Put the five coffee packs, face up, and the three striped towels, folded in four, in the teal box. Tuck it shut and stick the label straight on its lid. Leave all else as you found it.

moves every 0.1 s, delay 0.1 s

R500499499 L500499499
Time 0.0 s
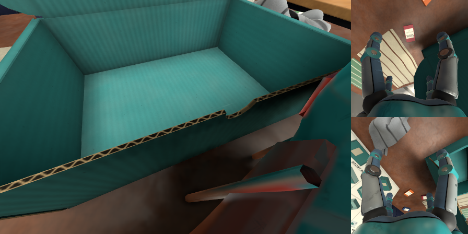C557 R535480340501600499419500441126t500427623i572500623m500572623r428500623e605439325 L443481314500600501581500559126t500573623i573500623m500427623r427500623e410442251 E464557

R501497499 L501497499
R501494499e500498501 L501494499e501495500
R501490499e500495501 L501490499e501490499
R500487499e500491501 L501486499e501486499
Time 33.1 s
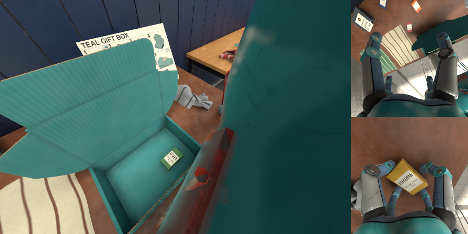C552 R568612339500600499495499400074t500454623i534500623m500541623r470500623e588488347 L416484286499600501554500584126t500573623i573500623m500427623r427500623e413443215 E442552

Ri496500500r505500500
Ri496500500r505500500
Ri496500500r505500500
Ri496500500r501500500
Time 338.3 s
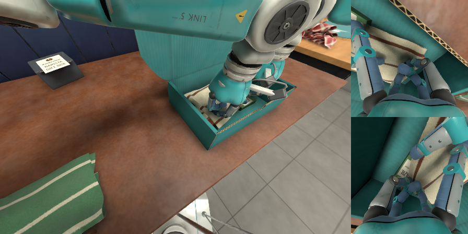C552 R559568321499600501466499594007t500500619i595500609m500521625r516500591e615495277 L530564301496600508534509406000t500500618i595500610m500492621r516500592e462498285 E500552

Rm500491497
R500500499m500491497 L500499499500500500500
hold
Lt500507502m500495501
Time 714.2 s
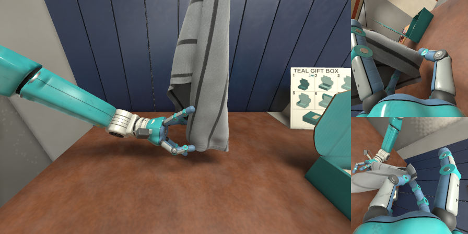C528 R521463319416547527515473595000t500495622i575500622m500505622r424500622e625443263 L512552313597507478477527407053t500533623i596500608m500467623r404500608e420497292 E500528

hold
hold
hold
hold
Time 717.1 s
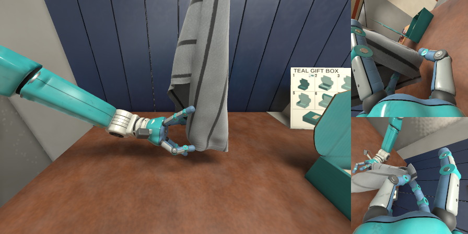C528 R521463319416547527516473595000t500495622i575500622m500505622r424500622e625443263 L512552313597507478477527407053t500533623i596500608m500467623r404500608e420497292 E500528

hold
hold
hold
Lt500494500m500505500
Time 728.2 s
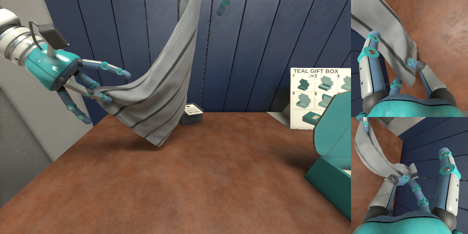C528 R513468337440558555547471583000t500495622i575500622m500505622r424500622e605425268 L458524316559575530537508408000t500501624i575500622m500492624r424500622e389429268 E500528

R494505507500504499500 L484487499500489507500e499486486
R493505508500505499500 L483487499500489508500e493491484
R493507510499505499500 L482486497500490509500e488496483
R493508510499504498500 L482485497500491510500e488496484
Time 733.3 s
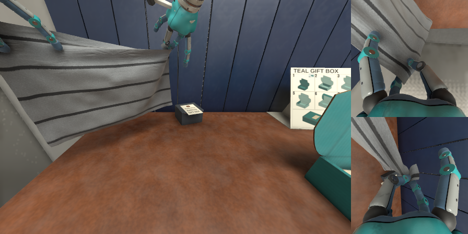C528 R496498363464566566567470567000t500495622i575500622m500505622r424500622e570435286 L423498311470585543549553431000t500502624i575500622m500492624r424500622e382422254 E500528

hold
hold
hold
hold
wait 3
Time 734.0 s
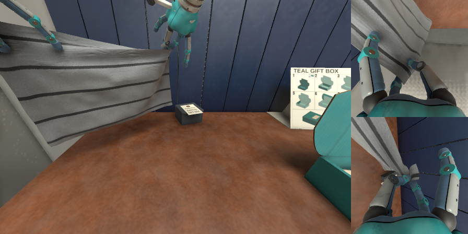C528 R496498363464566566567470567000t500495622i575500622m500505622r424500622e570435286 L423498311470585543549553431000t500502624i575500622m500492624r424500622e382422254 E500528

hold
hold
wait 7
R500502500500501500500 L499503500499500500500
R499507501 L498508501
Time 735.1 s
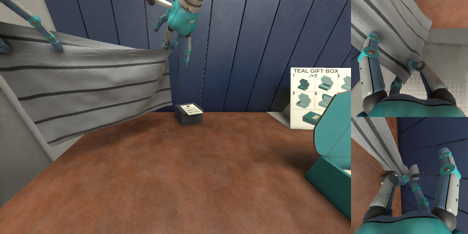C528 R496499363465566566568470567000t500495622i575500622m500505622r424500622e570435286 L423499311470585543549552430000t500502624i575500622m500492624r424500622e382423254 E500528

R498513503499501500500 L497514502498500499500
R498517503 L497518502498500498500
R498521503499501500500 L498521502497500498500
R498524502498501499500 L498523501496500498500
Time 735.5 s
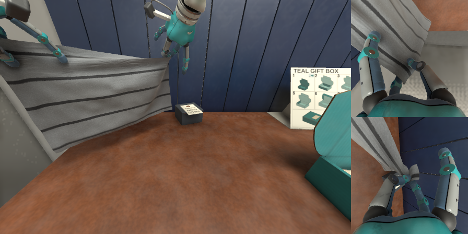C528 R495507364466567565569471566000t500495622i575500622m500505622r424500622e568440289 L422507312472587540550549429000t500501624i575500622m500492624r424500622e382426258 E500528

R499525502e492515506 L498525501497500497500
R499525501499501500500e493514505 L498525501497500497500
R500525500498501499500e494515505 L499525500496500497500e496518512
R501525499498501499500e495515505 L500525498496500497500e495519511
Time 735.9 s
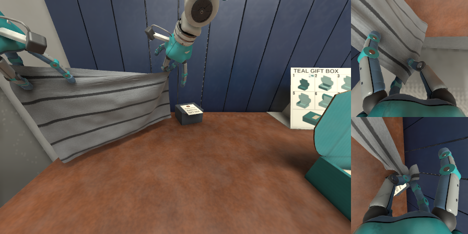C528 R495519365467570564569472566000t500495622i575500622m500505622r424500622e565447291 L422519313476591534552542426000t500501624i575500622m500492624r424500622e381432263 E500528

R502525497498500499500e497514504 L501524496497500497500
R504523494497500499500 L504523493497500498500
R508522490497500499500 L507521490496500498500
R510521488498500499500 L508520487497500498500
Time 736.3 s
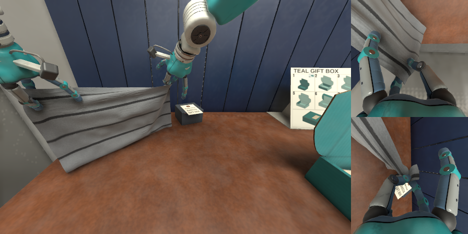C528 R497530362468573561569474567000t500495622i575500622m500505622r424500622e565453293 L423530310479593529554536424000t500501624i575500622m500492624r424500622e382438268 E500528

R511519486498500498500 L509518485497500498500
R511517484497501498500 L510517484497500498500
R512516484497501498500 L511516483497500498500
R512516483497500499500 L511515482498500498500
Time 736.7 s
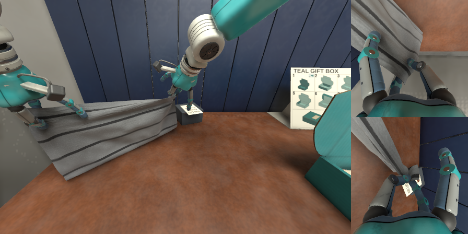C528 R501538356470576558569475568000t500495622i575500622m500505622r424500622e569456294 L428538304482595525555531422000t500501624i575500622m500492624r424500622e384442272 E500528

R513516482497500499500e516511502 L511515481498500498500
R513515483498500498500e516510501 L512515482497500498500
R513514483498499498500e513509501 L512515482497500498500
R513514483497500498500e515509500 L511515481497499498500
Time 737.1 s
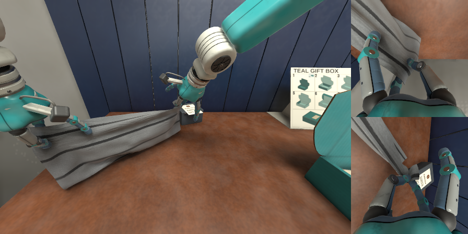C528 R507546348471578555568476569000t500495622i575500622m500505622r424500622e576460294 L433545296485597521555526421000t500501624i575500622m500492624r424500622e386447277 E500528

R513515483496500498500e517513500 L511515481497500498500
R513515483496500498500e514512500 L511516482496500497500
R513514484497500498500 L511516483496500497500
R512515484497500498500 L510517483496500498500
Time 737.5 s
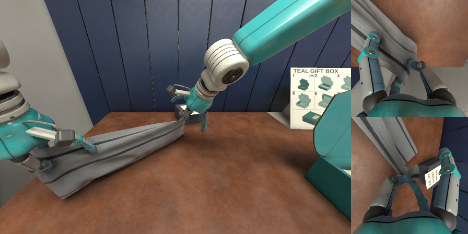C528 R512553341474582551567478571000t500495622i575500622m500505622r424500622e582464294 L438553288489598516556519420000t500501624i575500622m500492624r424500622e390453281 E500528

R512515484496500498500 L510517483496500498500
R513514484495500497500 L510516483496500497500e507516508
R513513484495500497500 L510516483496500497500e507515508
R513514484495500497500 L510517482496499497500
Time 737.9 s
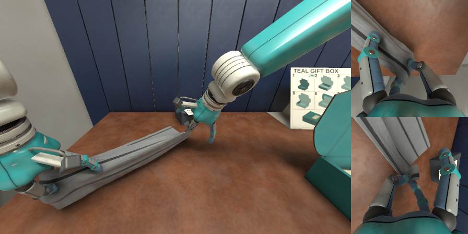C528 R518560334476586545566480572000t500495622i575500622m500505622r424500622e585467294 L443561281493599510557512419000t500501624i575500622m500492624r424500622e393460285 E500528

R513514484495500497500 L511517482496499497500
R513513484495500497500 L511516482496500497500
R513512484495501497500e501501500 L510516482495500497500
R513511484495501497500 L510516482495500497500m500525482
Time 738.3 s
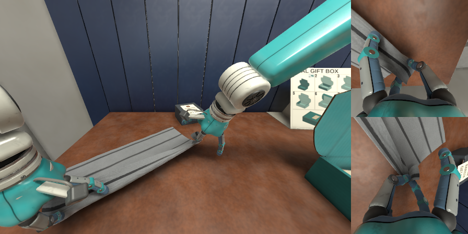C528 R523567326480590538566484573000t500495622i575500622m500505622r424500622e586469293 L449569273498600503558504418000t500501624i575500622m500492624r424500622e396470288 E500528

R512510486495500497500 L509514484496500497500
R511509488495500497500 L507511487497500498500
R509505491497500498500 L505508490497500499500
R507503494498500498500 L503506492498500499500
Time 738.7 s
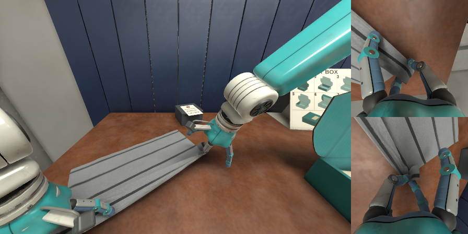C528 R527572320483593532565486575000t500495622i575500622m500505622r424500622e588470293 L452575268501600498558498418000t500500624i575500622m500492624r424500622e398477289 E500528

hold
hold
R501498501 L499499498
R501498501500500500500
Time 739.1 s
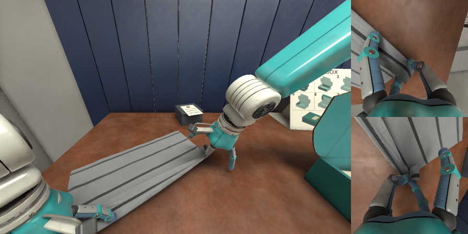C528 R528572320484594531565486575000t500495622i575500622m500505622r424500622e588470293 L453576267502600498558497418000t500500624i575500622m500492624r424500622e398479289 E500528

hold
E500502
E500519
E500547
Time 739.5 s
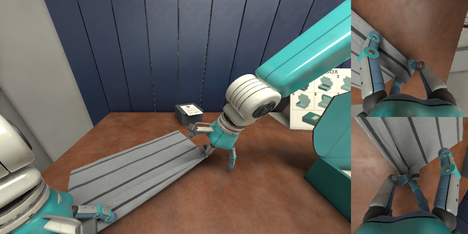C529 R528572320484594531565487575000t500495622i575500622m500505622r424500622e588470293 L453575267502600498557497418000t500500624i575500622m500492624r424500622e398478289 E500529

E500574
E500585
E500573
E500545
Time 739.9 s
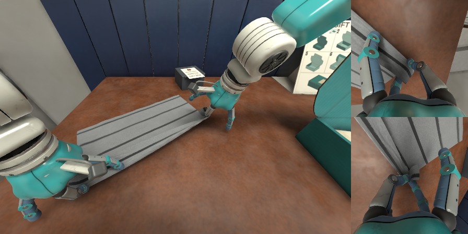C548 R528564322484594531565487575000t500495622i575500622m500505622r424500622e588462296 L453568269502600498558497418000t500500624i575500622m500492624r424500622e398471291 E500548

hold
hold
hold
hold
hold
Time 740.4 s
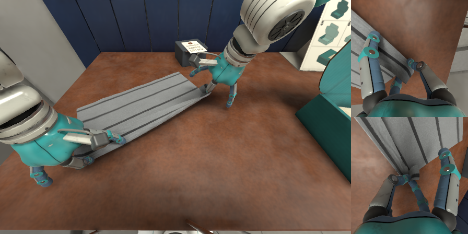C552 R528563323484594531565487575000t500495622i575500622m500505622r424500622e588461296 L453566270502600498558497418000t500500624i575500622m500492624r424500622e398469292 E500552

hold
R501499500t500513492i501500500m500481487r499500500 L499499499501500501500t500483488i501500500m500524483
Rt500505496i507500497m500491493r493500496 L499499499502500502500t500494494i507500497m500514490r493500497
R500499500t500492500i512500494m500507499r487500493 L500499499502500502500t500511499i515500491m500497497r486500492
R500499499t500485501i517500489m500516501r482500488 L501500499502500502500t500520500i515500491m500487499r484500491
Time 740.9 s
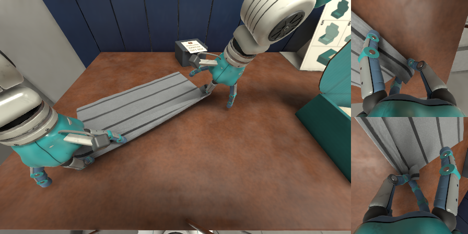C552 R528563323484594531565487575001t500491622i582500619m500506621r418500619e588461296 L453567270501600500558499418000t500503623i581500619m500491623r418500619e399470292 E500552

R500499498t500485500i514500490m500518502 L501500499502500502500t500520500i512500492m500486500r487500491
R499498496t500490501i509500492m500513502r492500493 L503499499503500502500t500513500i508500494r491500493
R500498494t500497500m500505501r497500497 L504499497503500502500t500504500i506500495m500495501
R502499493i502500498r497500497 L504500495502500502500i504500497
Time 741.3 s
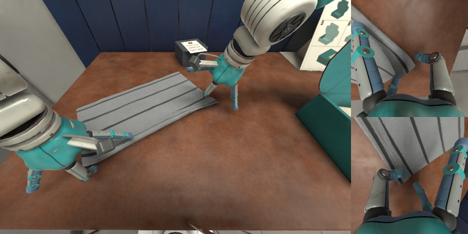C552 R528563321484594531565486575031t500477623i594500611m500522623r407500612e588461296 L454567269498600503558504418031t500522623i594500610m500478623r405500610e402472293 E500552

R504499493t500501500i503500497r498500498 L504500494502500501500
R505498494r498500498e508503499 L504499494
R505498494e511505497 L504499493501500501500
R505498493r498500498e511506497 L504499492
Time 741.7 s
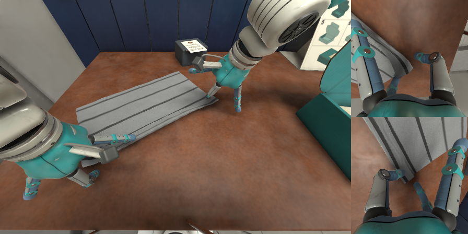C552 R530562319484594531565487575030t500478623i594500611m500522623r409500613e592462295 L456566266496600505558506418030t500522623i596500609m500478623r404500609e405474294 E500552

R505497494e510504497 L504499492
R505498494e506501498 L503499493
L502499496
R501499498
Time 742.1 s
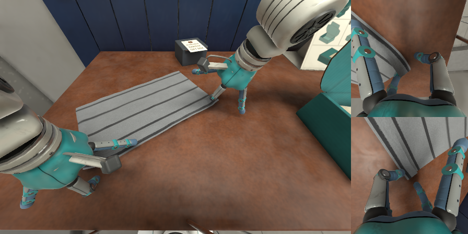C552 R532562317484594531565486575030t500478623i594500611m500522623r410500614e595462294 L458567264496600506558507418030t500522623i596500609m500478623r404500609e407476295 E500552

hold
hold
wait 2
R499496499499500499500 L501499498499500499500
R498493499498500499500 L501500497498500498500
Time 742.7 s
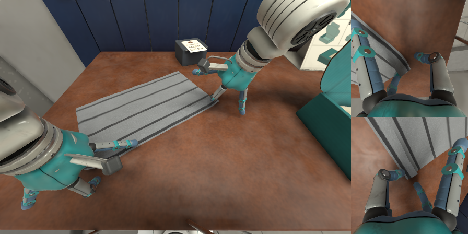C552 R532562317484594530565487575030t500478623i594500611m500522623r410500614e594462295 L458567264497600505558506418030t500522623i596500609m500478623r404500609e407476295 E500552

R497490498497501499500 L502500496497500498500
R496488497497501499500 L503501495496500497500
R494486496496501498500 L504501494495500496500
R492485496495502498500 L504501493494500496500e497499499
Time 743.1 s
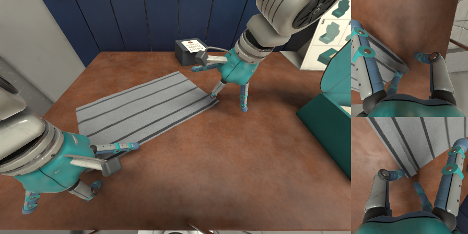C552 R530557316487596526566489574030t500478623i594500611m500522623r410500614e592457295 L459568262501600499558498418030t500522623i596500609m500478623r404500609e405477294 E500552

R489488494494503498500 L505501492494500496500
R487492493494503497500 L505500492495500496500
R487494492494503497500 L505499493496500497500
R486495492495503498500 L504499494496500498500
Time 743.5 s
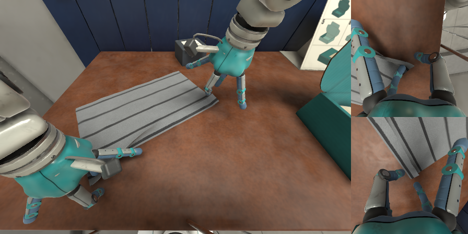C552 R525554313492598517569493572030t500478623i594500611m500522623r410500614e586454296 L461568259506599491557489419030t500522623i596500609m500478623r404500609e404477294 E500552

R486496492496503499500 L504500494497500498500
R486496491496503499500e484497502 L503500495498500498500
R486497491497502499500e485497502 L502499495498500498500
R486497492497502498500 L502499496
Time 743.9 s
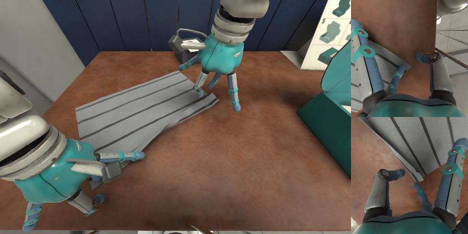C552 R519552309494599512572496570030t500478623i594500611m500522623r410500614e580453297 L463568256509599487557484419030t500522623i596500609m500478623r404500609e403478293 E500552

R488498492497503499500 L502499497
R490499493498502499500 L501499497
R493499495 L501499498
R494499496500501500500 L501499498
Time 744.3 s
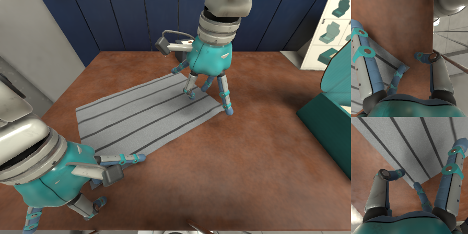C552 R514552306496600508573497568030t500478623i594500611m500522623r410500614e575454298 L463568255510599486557483419030t500522623i596500609m500478623r404500609e404479293 E500552

L501499499499500500500
hold
hold
hold
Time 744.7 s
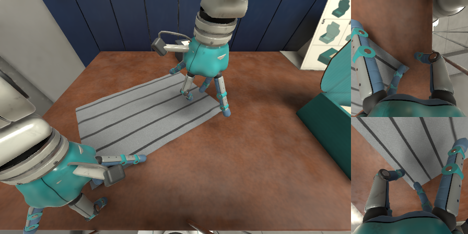C552 R513552306496600509574497567030t500478623i594500611m500522623r410500614e574455298 L464568255510598485557482420030t500522623i596500609m500478623r404500609e404479293 E500552

R500498499499500500500 L499493500501499500500
R499498498 L499486501502498501500
R498499497 L498479502503496502500
R498499496499501499500 L497475505503494503500
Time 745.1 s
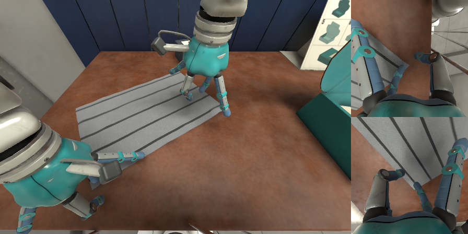C552 R513552305496600508574498567030t500478623i594500611m500522623r410500614e574455298 L463563256509599488560485421030t500522623i596500609m500478623r404500609e403475294 E500552

R497498495 L493474511504491504500e496476501
R496498494499501499500 L489476517504487505500
R496499493499502500500 L485481521503485504500
R496499493499502500500 L483486525503484503500
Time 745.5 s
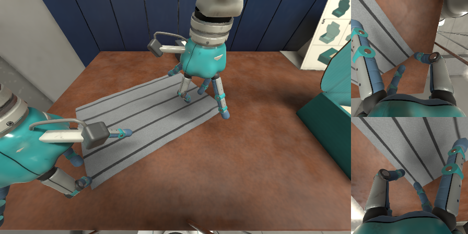C552 R511552303497600506576498565030t500478623i594500611m500522623r410500614e572455298 L458553264504600495574493433030t500522623i596500609m500478623r404500609e398465292 E500552

R496499493499502500500 L483488527503484503500
R496499493 L483490529502484503500
R496499493499502499500 L485492530502483502500
R496499493499502499500 L487494531502483501500e488488491
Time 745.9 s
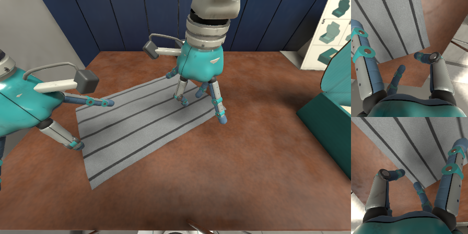C552 R510552300498600504577499563030t500478623i594500611m500522623r410500614e570456298 L451549277501600499588499453030t500522623i596500609m500478623r404500609e389458287 E500552

R496499493 L491496532501483501500e494491495
R496499492499502500500 L495497532500483501500e498495498
R495499492 L499498532500483501500
R494499492499501499500 L501499532501483500500
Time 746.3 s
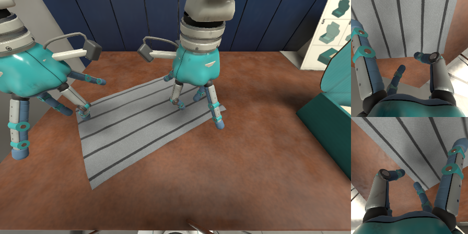C552 R508552297498600503579499561030t500478623i594500611m500522623r410500614e568456298 L448549291500600499598500478030t500522623i596500609m500478623r404500609e388455286 E500552

R493499492499501499500 L502500532501483500500
R493500492499502500500 L503500532500483500500
R494501492499502500500 L505500533500483500500
R494501492499501499500 L506500533501483500500
